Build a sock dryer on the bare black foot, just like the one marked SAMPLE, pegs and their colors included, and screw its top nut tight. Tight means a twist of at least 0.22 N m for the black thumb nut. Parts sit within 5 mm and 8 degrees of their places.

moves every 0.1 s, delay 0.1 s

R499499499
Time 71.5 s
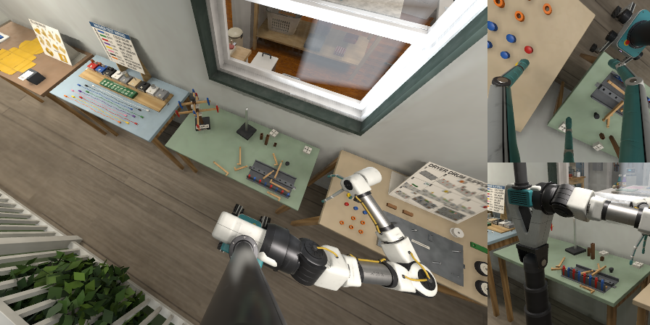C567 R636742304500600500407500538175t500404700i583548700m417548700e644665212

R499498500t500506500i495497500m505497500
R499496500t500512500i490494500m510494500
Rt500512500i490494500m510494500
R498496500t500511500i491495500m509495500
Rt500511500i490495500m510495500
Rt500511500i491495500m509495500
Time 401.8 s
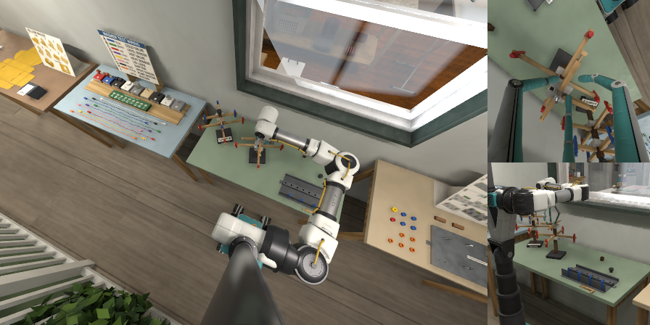C567 R524718372498600508400498503047t500471699i526515699m474515699e597649308

hold
hold
hold
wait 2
R498501499e500498500
R498504499
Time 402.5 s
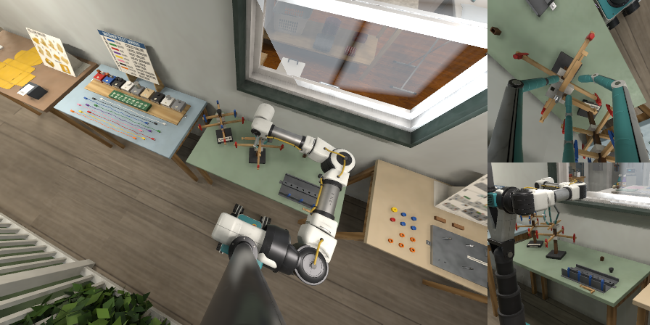C567 R523718373501600506400501503047t500471699i526515699m474515699e593648310

R498509499
R498513500
R498514500
R498511500
R498507499
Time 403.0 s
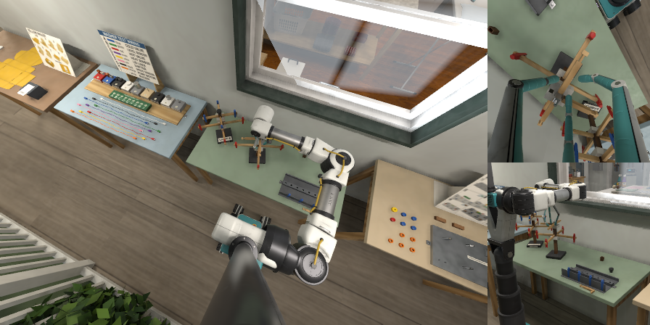C567 R523722373501600506400501503047t500471699i526515699m474515699e593649310

hold
hold
Rt500503500i498499500m502499500
Rt500505500i496498500m504498500
Rt500505500m504498500
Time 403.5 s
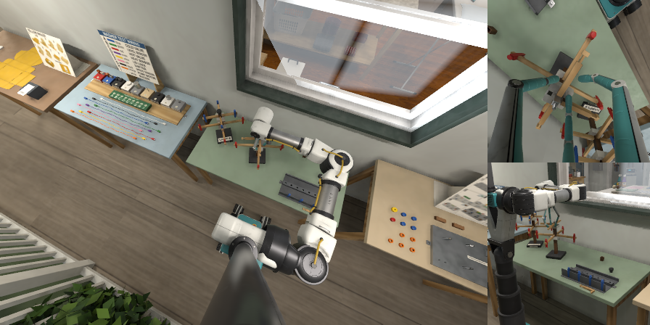C567 R523724373501600506400501503046t500471699i525515699m475514699e593651310

Rt500505500i496498500m504498500
Rt500505500i496498500m504498500
Rt500505500i496498500m504498500
Rt500505500i496498500m504498500
Rt500505500i496498500m504497500
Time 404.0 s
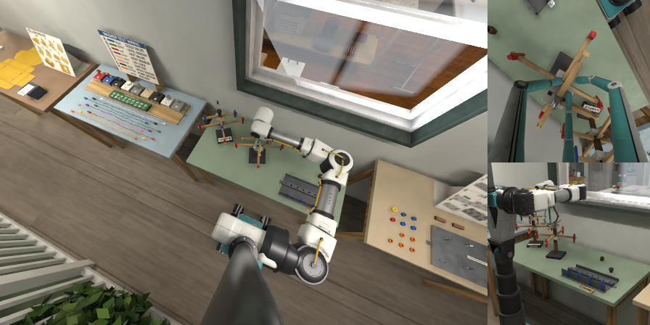C567 R523724373501600506400501503030t500480699i519511699m481511699e593651310

Rt500505500i496498500m504497500
Rt500505500i496498500m504498500
Rt500500499i496497500m504498500
Rt500499500i496497500m504498500
Ri496496500m500499500
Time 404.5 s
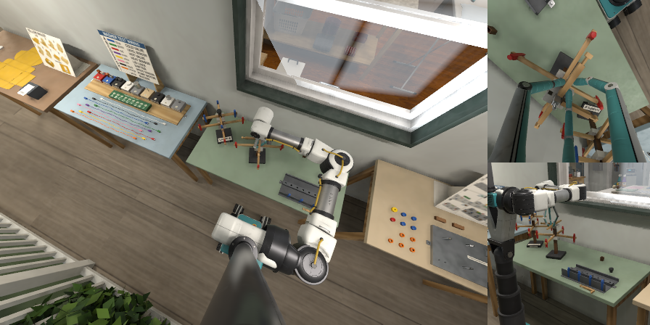C567 R523724373501600506400501503019t500485700i514509700m487508700e593651310

Ri496497500m499500500
Ri496497500
Ri495496500
Ri495496499
Ri494496499
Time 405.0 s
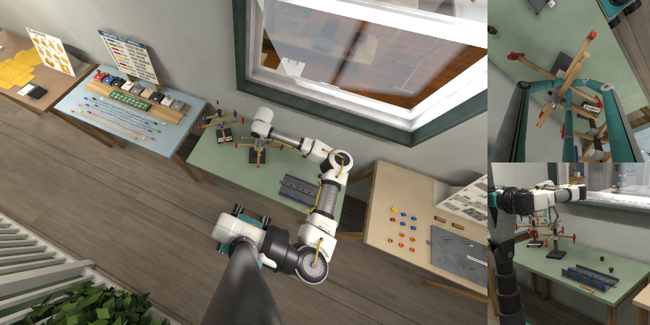C567 R523724373501600506400501503016t500483700i509506700m487507700e593651310

Rt500505499i495496498m504498499
Rt500511496i489492494m512493495
Rt500517494i482487491m519489492
Rt500519493i482486490m516489492
Rm514490494
